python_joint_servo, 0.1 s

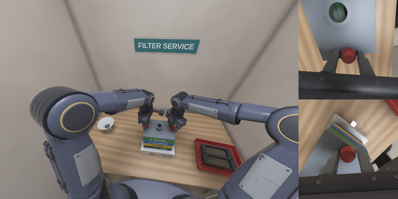R joints 1 29 33 101 -35 69 -84, 423 -88 1011, 0 0 -100, -75 -67 0, 39. L joints -43 28 -23 100 -9 61 102, 424 75 1011, 0 0 -100, -97 26 0, 39. Torso joints 516. Base. Camera 57 11 1539, 75 10 -65, 13 -99 0
right.servo_j([0.009, 0.506, 0.574, 1.761, -0.606, 1.213, -1.474])
right.gripper.move(0.039)
left.servo_j([-0.754, 0.496, -0.397, 1.747, -0.158, 1.071, 1.780])
left.gripper.move(0.039)
torso.move(0.516)
base.move(0.000, 0.000, 0.000)

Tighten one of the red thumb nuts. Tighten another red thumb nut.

right.servo_j([0.098, 0.535, 0.701, 1.765, -0.669, 1.242, -1.938])
left.servo_j([-0.839, 0.517, -0.515, 1.745, -0.091, 1.066, 2.228])
